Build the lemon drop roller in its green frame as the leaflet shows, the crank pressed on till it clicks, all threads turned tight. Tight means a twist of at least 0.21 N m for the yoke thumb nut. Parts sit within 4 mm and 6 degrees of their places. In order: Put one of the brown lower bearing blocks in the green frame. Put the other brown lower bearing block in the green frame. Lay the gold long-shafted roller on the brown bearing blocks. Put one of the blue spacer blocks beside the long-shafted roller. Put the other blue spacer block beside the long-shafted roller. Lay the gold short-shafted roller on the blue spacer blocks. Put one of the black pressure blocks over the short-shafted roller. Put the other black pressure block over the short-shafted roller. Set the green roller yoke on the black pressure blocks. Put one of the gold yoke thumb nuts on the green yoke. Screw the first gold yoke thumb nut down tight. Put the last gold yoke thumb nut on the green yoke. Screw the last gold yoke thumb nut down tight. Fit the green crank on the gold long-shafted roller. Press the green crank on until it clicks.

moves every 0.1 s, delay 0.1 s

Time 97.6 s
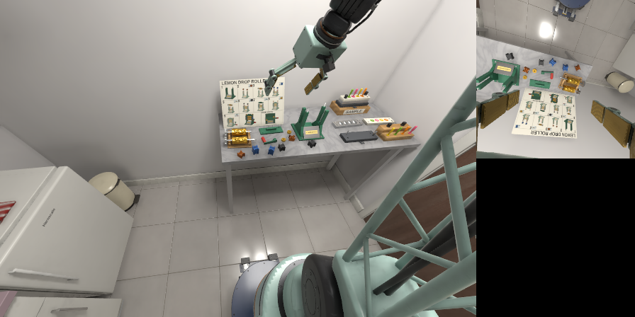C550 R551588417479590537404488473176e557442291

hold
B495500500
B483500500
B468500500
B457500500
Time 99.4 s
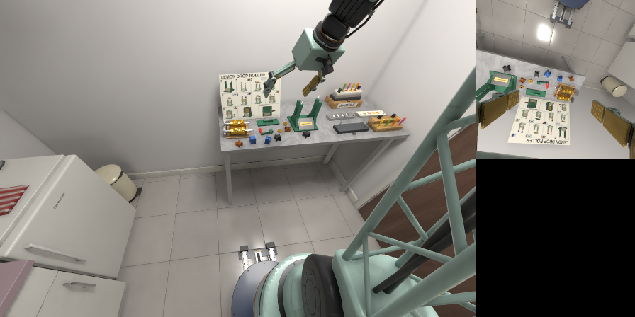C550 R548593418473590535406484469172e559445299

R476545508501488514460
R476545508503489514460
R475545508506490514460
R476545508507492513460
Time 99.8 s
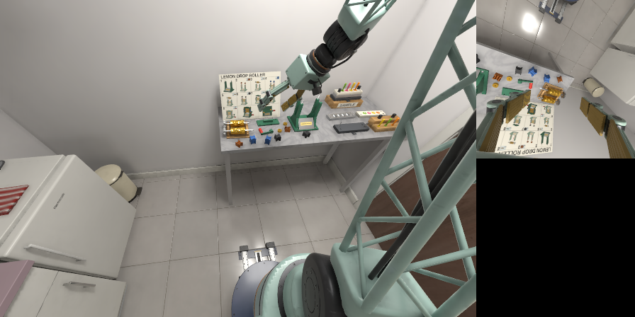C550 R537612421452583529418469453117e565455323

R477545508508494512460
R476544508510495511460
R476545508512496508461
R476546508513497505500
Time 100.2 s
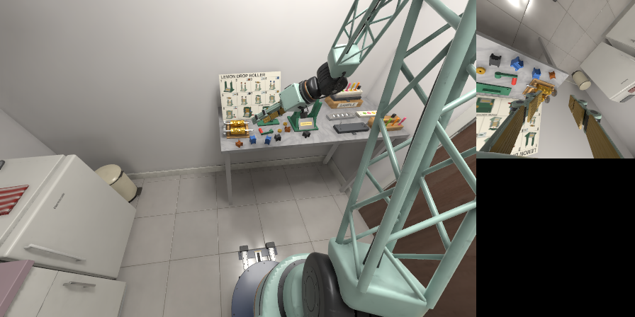C550 R527632424437570533428463441060e570470346

R474547508514498502500
R475548509515499499500
R476546508516499496500
R478544507515498492500
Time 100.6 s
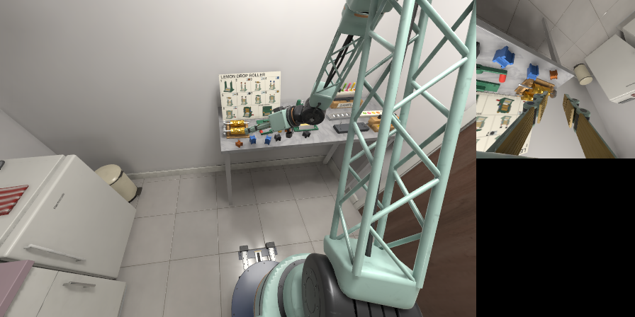C550 R515652428434561544432475431042e567488367

R481538506513498491500
R485529505510499492500
R491519503507500493500
R494511502504500495500
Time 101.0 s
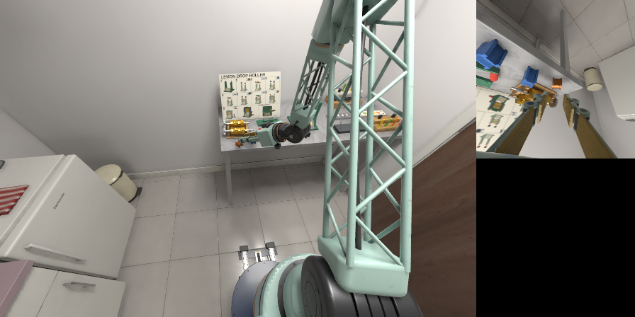C550 R509666430439560552432494427042e560498377

R497505500502500498500
hold
hold
hold
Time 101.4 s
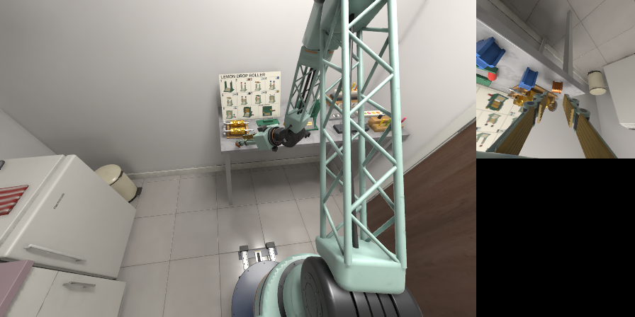C550 R507669431441560554432500426042e557500379

R500500501
hold
R500500501
R500500501
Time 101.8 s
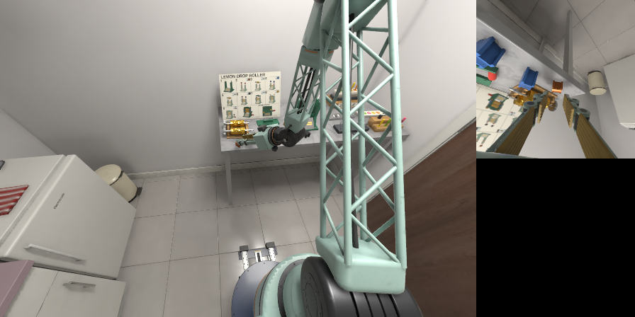C550 R507669431441560554432500426042e557500379

hold
hold
R497505502
R494510504500500499500
R492516507
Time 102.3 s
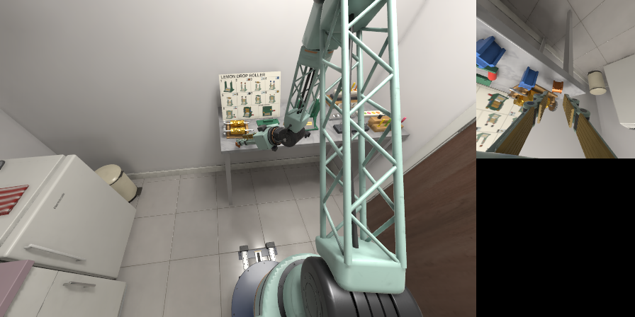C549 R506670432441560554432500426042e555502380

R491519507
R493517506
R495510504
R498504501
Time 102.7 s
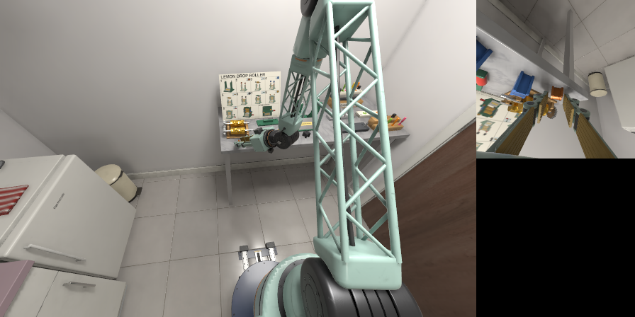C550 R503677434441560554432500426042e552509385

hold
hold
hold
hold
hold
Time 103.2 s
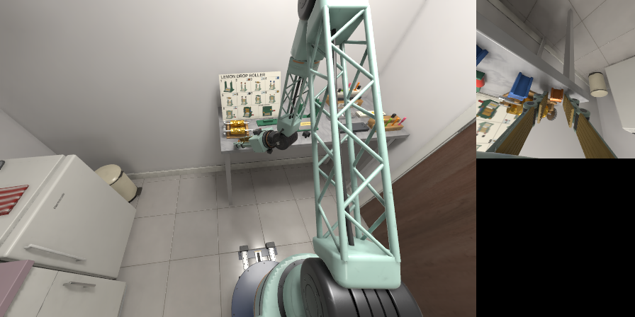C550 R502678435441560554432500426042e552509385

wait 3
R500499499500500500477
hold
R500500500
hold
hold
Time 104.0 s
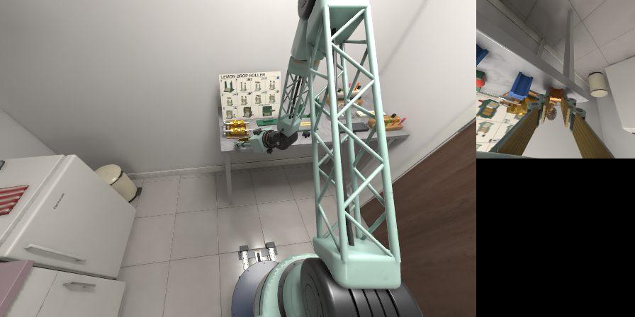C550 R502678434441560554432500426030e552509385

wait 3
R500494500
R502486501
R510476505500502500500
R520469511500504500500
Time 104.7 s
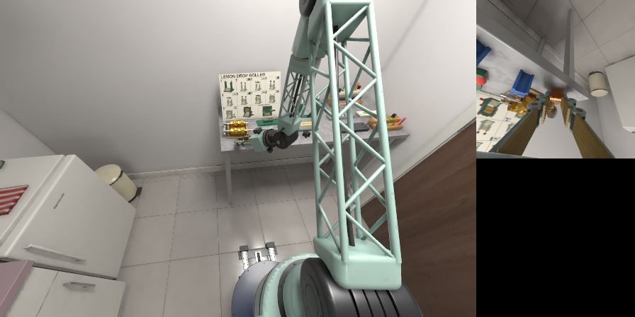C550 R503675435441560554432500427030e552506383

R529464516500505500500
R534463519500507499500
R536464520501509499500
R537464521502510499500
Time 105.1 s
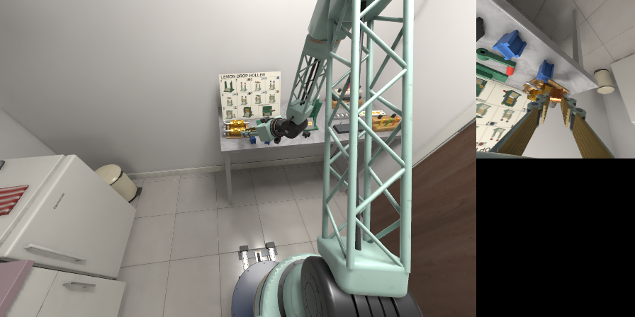C550 R514661441446561558427500432030e558493372

R537464521502510499500
R537464521502509499500
R536465521502509499500
R537466521502510499500
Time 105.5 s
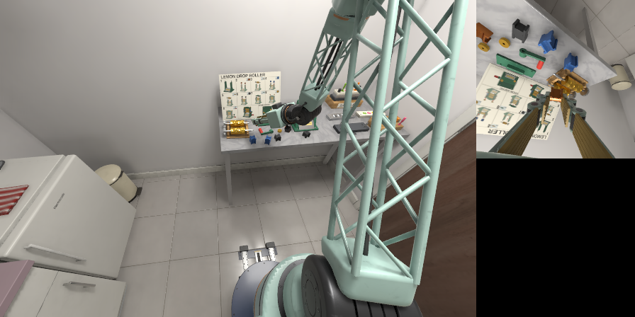C550 R532643451455560566418502443030e566479358

R539469522502510499500
R541472523502510500500
R543477525501510500500
R545482525501511500500
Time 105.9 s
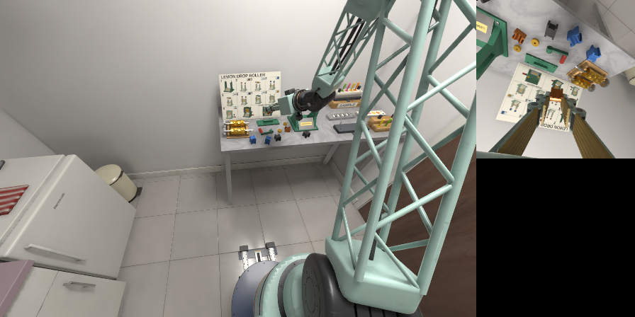C550 R549631461465559572411503454030e571473350

R547488526501511500500
R548493526501511500500
R548497527500511500500
R548499527500511500500
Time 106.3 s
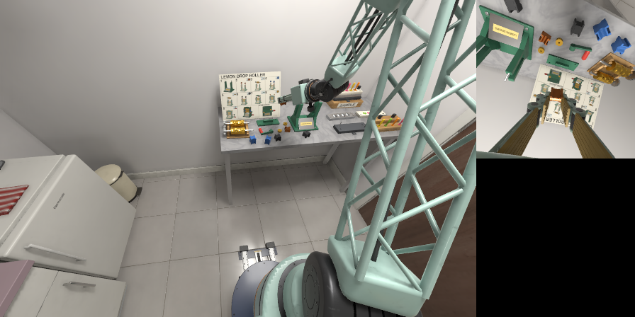C550 R567626471473559576406502466030e576473350

R547500526500510500500
R545500525500510500500
R538500522500509500500
R530501517500507499500
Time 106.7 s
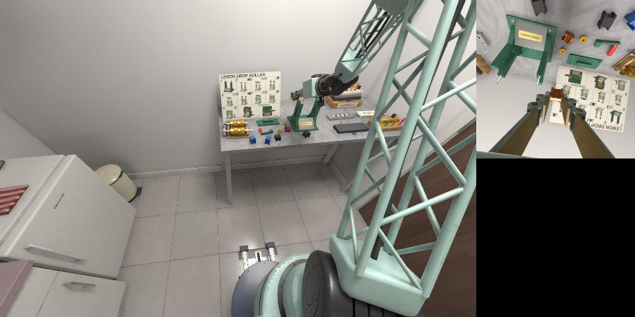C550 R589626483484560578402500480030e584478353

R521500511501506499500
R512499507
R504500504
R501501501500501500500
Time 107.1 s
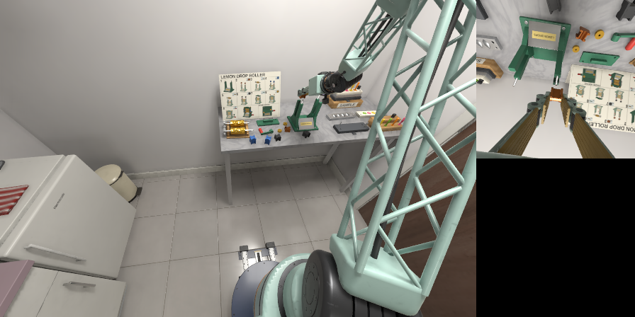C550 R597626488489560579401500486030e585480355

R500500500500501500500
hold
hold
hold
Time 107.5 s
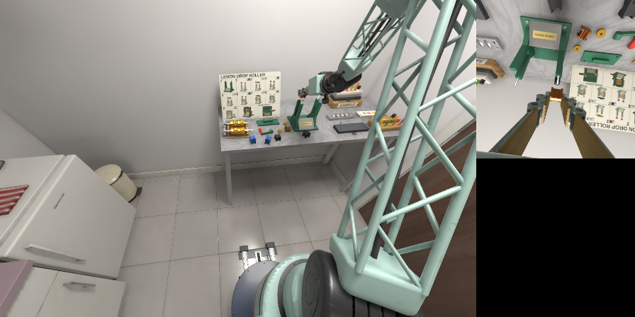C550 R597626488490560579401500487030e585479355

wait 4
R500504500
R500509500
R500516500500500500500
R500520500
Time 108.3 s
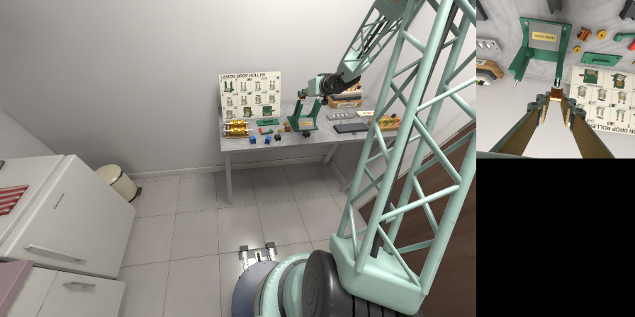C550 R597629488490560579401500487030e585481356

R501519500
R500518500
R500524499
R500531500
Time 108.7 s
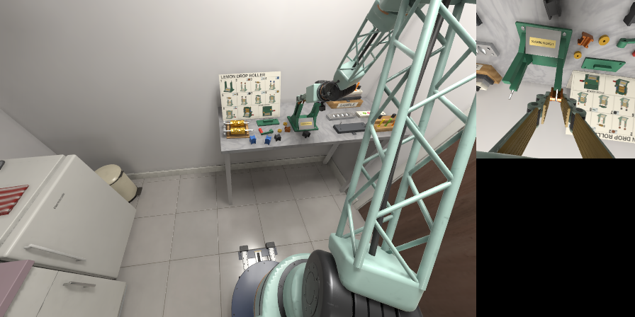C550 R597639488490561579401500487030e587487362

R500535500
R500535499
R500534499
R500531500
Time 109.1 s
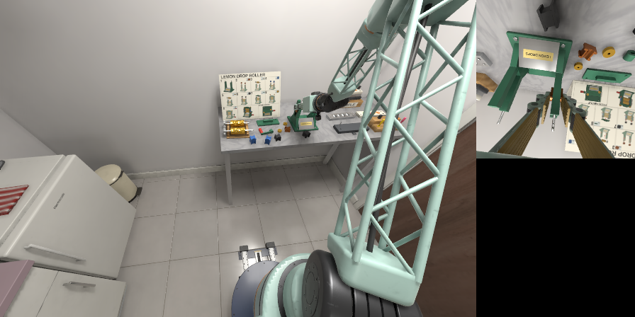C550 R597654488490560579401500487030e590498371

R500521500
R500511500
hold
R500501499499500500500
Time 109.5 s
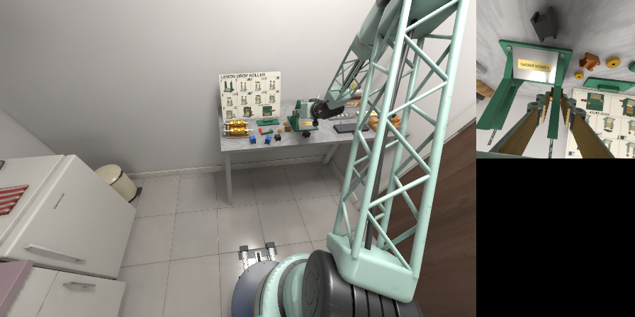C550 R597660488490560579401500487030e591502374

hold
hold
R500501500500500500512
hold
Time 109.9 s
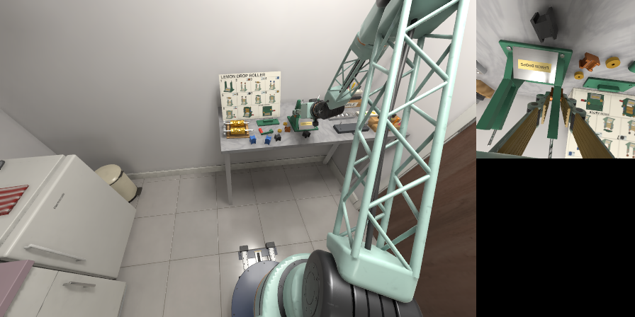C550 R597660488490560579401500487030e591502374

hold
hold
hold
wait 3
R500495493500500500508
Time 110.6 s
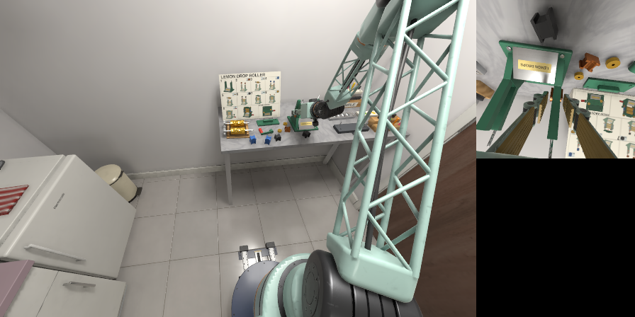C550 R597660488490560579401500487042e591502374

R501490485
R503481473
R504478465499500500500
R501481466497498497500
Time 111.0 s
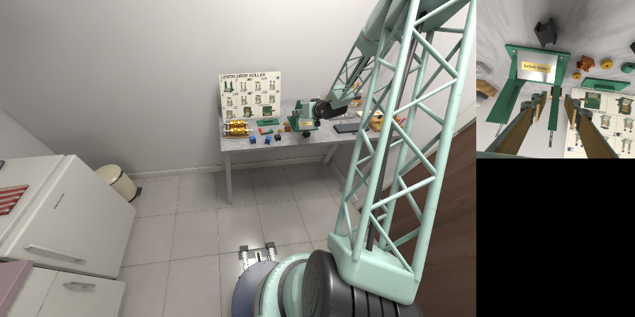C550 R598655479490560579401500487050e592494367

R497489473494496494500
R494498483491494491500
R493501489489492488500
R493504493488491486500
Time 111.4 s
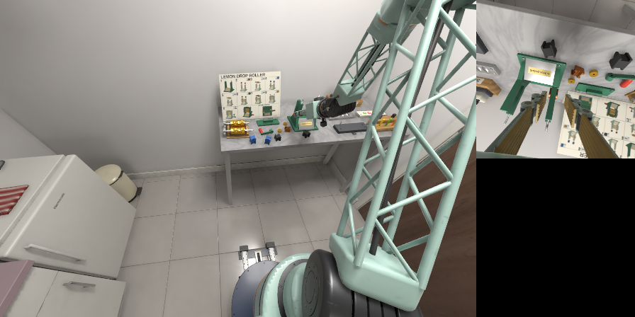C549 R597651469492568573402509481050e588486361

R492506494488491486500
R491506494488492487500
R491506494488492487500
R491506494489491487500
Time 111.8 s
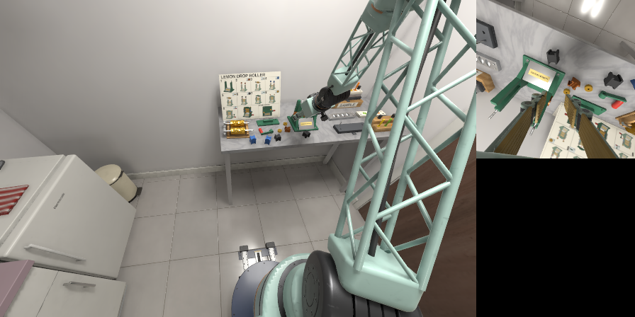C550 R593653466498580560409524465050e580483360

R491506495489491487500
R492506495489492487500
R492505497489492487500
R493506498489491486500
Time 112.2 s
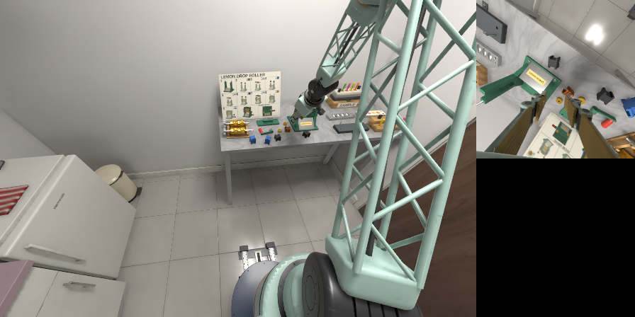C550 R590656464505587549419533451050e574482361

R492506500488491486500
R492505500488492487500
R493505501489492487500
R493506503489492487500
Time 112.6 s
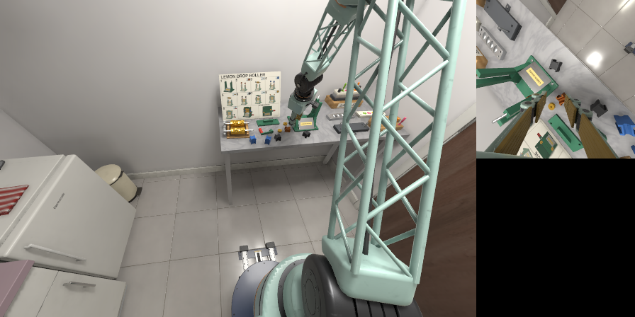C550 R586658463518592534436538433050e563486366

R492507503489492487500
R492507503489492486500
R492506504489492486500
R492505505489492486500
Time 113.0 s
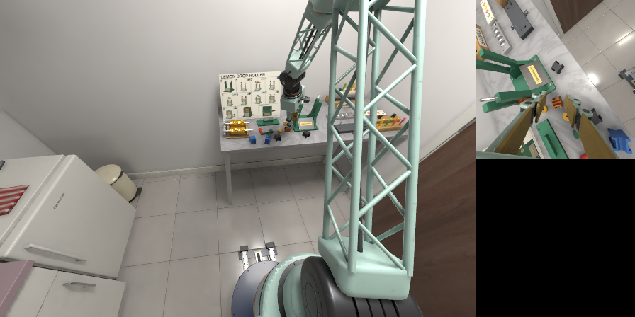C550 R583661464533592522453536419050e553492372

R494506505488493486500
R493506506488493486500
R493507506489494486500
R494507506489494485500
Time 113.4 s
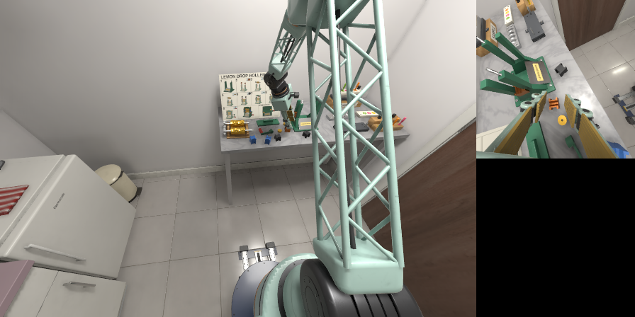C550 R581663466546588512468529410050e545500378

R493506507488494485500
R493507507488495485500
R494507507489495485500
R494507508489496485500
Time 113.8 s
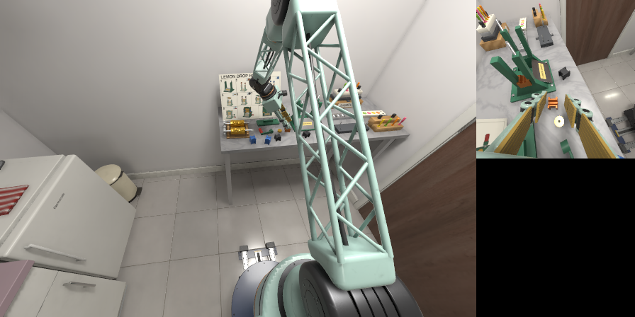C550 R578666469565576500482516403050e532517389

R494507508489497485500
R494507507490498487500
R496505506493498489500
R498503504495499493500
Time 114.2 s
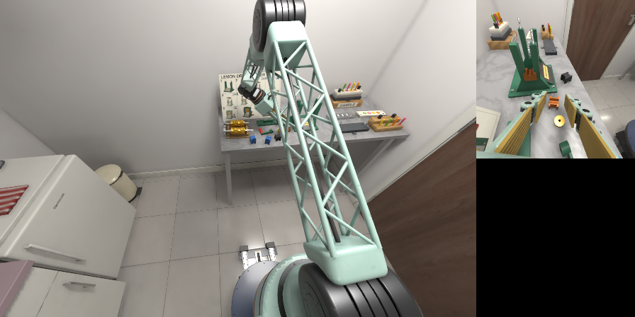C550 R575668472577563492487503401050e524534396

R498503502497499495500
hold
hold
hold
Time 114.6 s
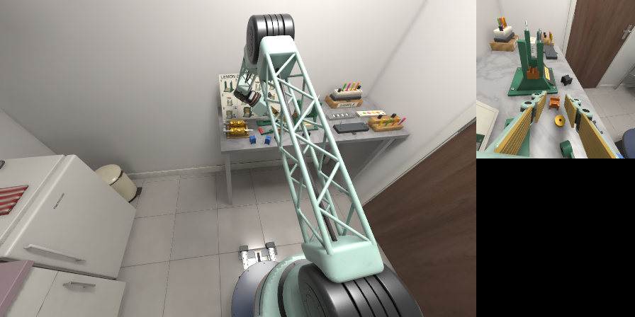C550 R574669473581558490488500401050e522538398

hold
hold
R502503500
R504507500
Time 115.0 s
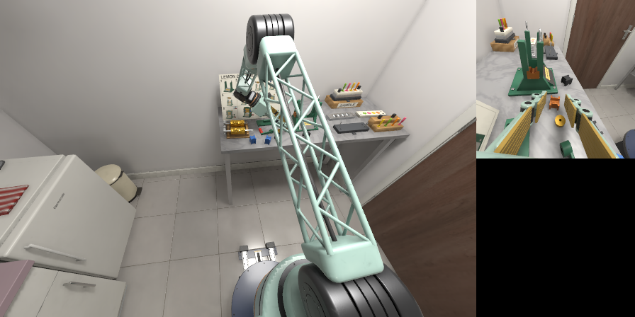C550 R574669473581558491488500401050e522538398

R508512499
R510515498
R511516498
R509513499
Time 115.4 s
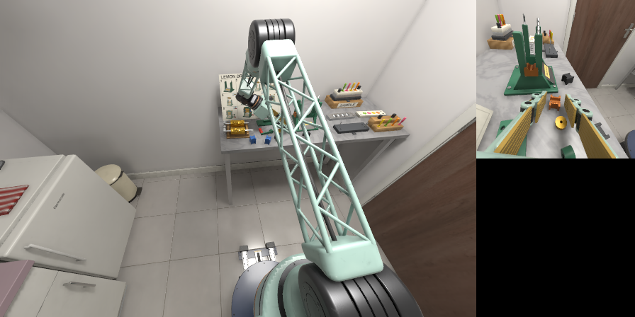C550 R578675472581557490488500401050e524542400

R506509500
R504506500
hold
hold
